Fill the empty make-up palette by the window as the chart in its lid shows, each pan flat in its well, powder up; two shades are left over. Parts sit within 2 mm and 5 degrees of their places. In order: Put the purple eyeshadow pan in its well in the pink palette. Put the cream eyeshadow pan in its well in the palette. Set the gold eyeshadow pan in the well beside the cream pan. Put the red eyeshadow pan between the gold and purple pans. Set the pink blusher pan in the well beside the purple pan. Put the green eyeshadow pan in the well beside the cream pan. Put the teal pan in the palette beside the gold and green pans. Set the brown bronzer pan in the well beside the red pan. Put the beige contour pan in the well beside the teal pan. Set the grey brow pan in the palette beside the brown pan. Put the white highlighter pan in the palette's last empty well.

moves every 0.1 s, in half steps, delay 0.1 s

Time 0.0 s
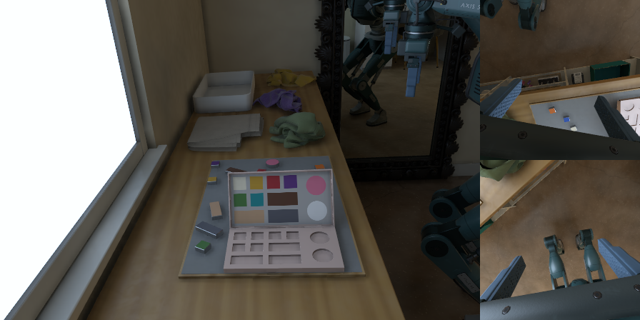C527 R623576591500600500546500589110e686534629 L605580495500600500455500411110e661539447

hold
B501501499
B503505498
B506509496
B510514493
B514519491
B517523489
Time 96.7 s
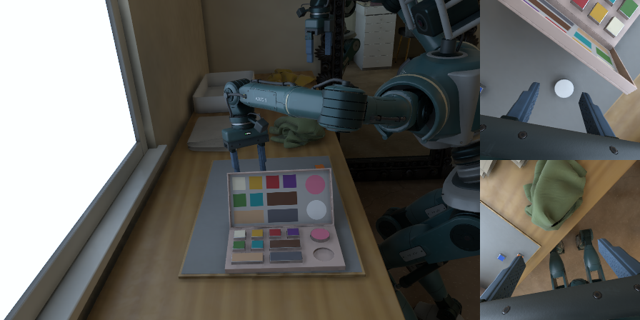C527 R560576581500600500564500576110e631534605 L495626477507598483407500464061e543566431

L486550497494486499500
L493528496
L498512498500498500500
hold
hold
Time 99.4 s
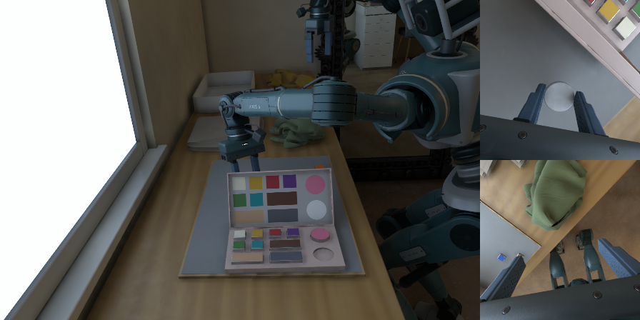C527 R560576581500600500564500576110e631534605 L495629477509597480409500458043e540565435

L545402482500522500500e544474469
L550412470498524500500e559448474
L556422453498524500500e580430473
L556446433498524498500e592446464
L554476416500522498500e595476454
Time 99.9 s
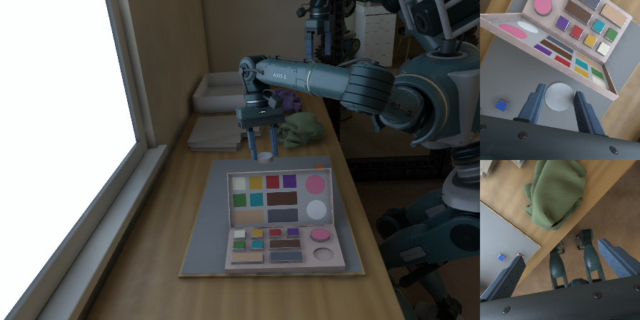C527 R560576581500600500564500576110e631534605 L508607469504597478403499477043e554556426

L549506409500520498500e593500451
L544524405500518500500
L542538407498516500500
L540550413498514500500e581520469
L539560419498512500500e573522476
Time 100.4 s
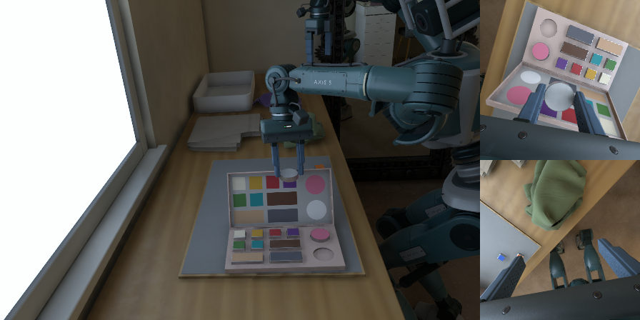C527 R560576581500600500564500576110e631534605 L520611445501598478400500493043e578554415

L536566422500510500500
L536566422500508500500
L536566422498508500500
L533564427498506500500
L529562437500504500500
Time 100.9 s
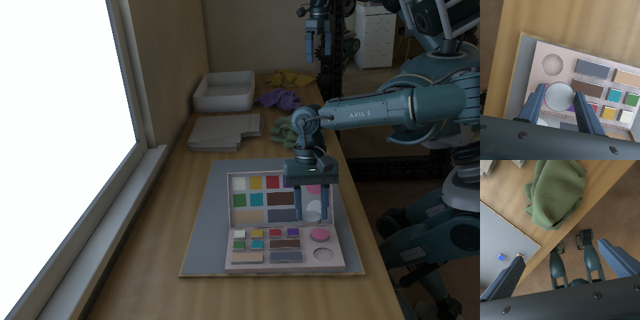C527 R560576581500600500564500576110e631534605 L529629424499597478400500502043e597559411

L521552453500502500500
L512538474
L504524491
hold
hold
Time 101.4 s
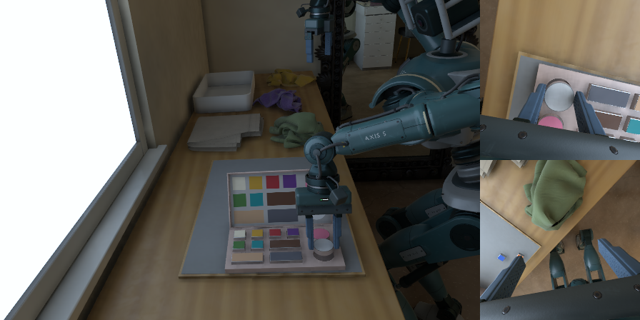C527 R560576581500600500564500576110e631534605 L533639416499597478400500503043e602561410

hold
hold
L500506500
L502510498
L502514498
L500514498
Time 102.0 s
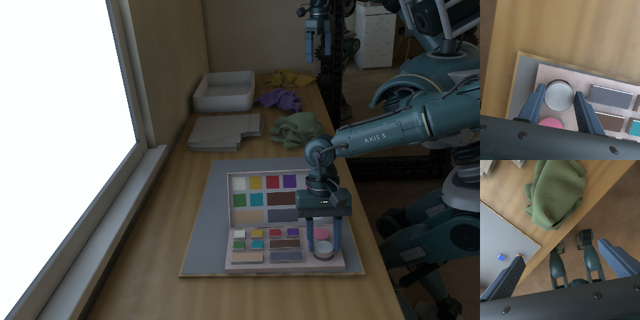C527 R560576581500600500564500576110e631534605 L533641416499597478400500503043e602561410

L500514500
L500510500
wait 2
L500500500
hold
L500500500500502500504
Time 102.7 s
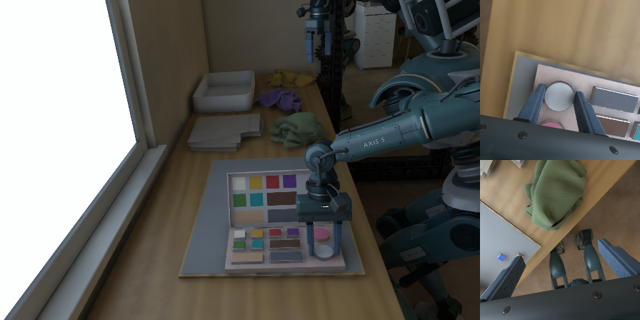C527 R560576581500600500564500576110e631534605 L533643416499597478400500503043e601562409

Le500506498
L500498500
L500486500
L498468500
L496444501502498498500
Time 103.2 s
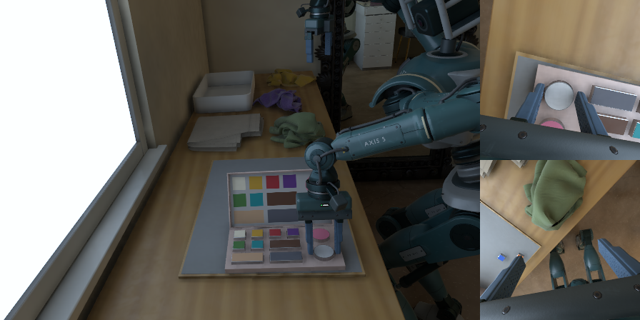C527 R560576581500600500564500576110e631534605 L533641416499597478400500504047e601562409

L491426502507498497540
L480418506511500498540
L467418509515500499540e489516493
L459422511516500500540e473532486
L452428512516500500540e459522489
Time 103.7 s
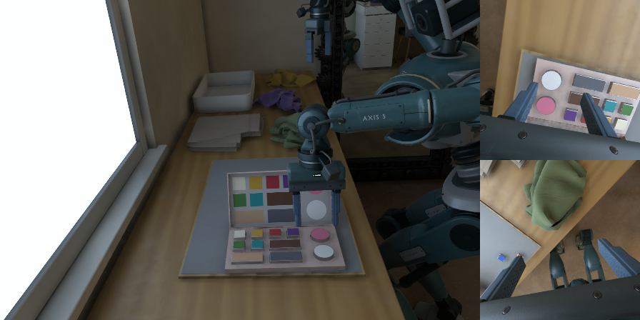C527 R560576581500600500564500576110e631534605 L528622417500599486400500504069e602561410

L450428513515500499536
L452434514513500499500
L461448510512500501500e461486508
L474468504508498500500e475486509
L489484502504498499500e488492506
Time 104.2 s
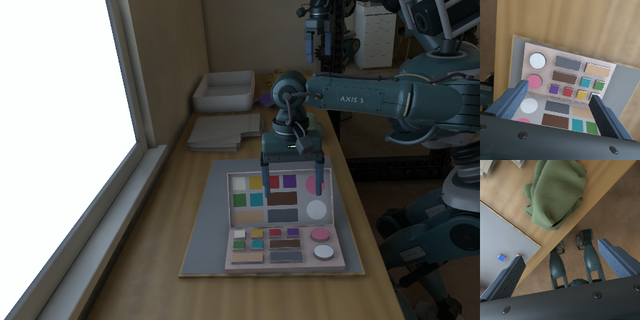C527 R560576581500600500564500576110e631534605 L517605420500600499400500504097e591562409

L496496501502500500500
hold
hold
hold
hold
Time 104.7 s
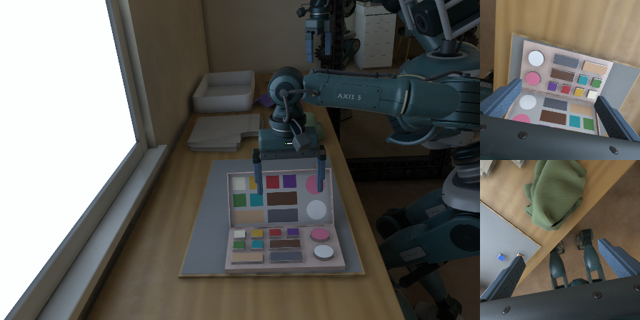C527 R560576581500600500564500576110e631534605 L516604420500600500400500503110e589561410

hold
hold
hold
hold
hold
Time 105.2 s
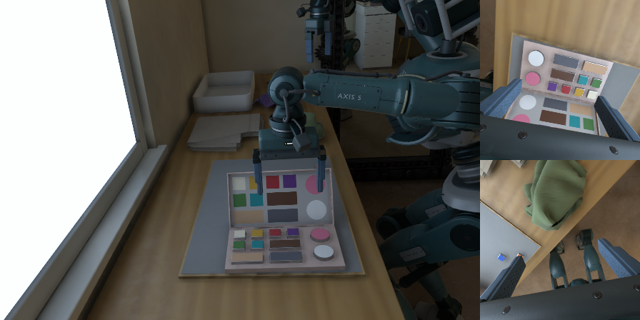C527 R560576581500600500564500576110e631534605 L516604420500600500400500503110e590561410

done
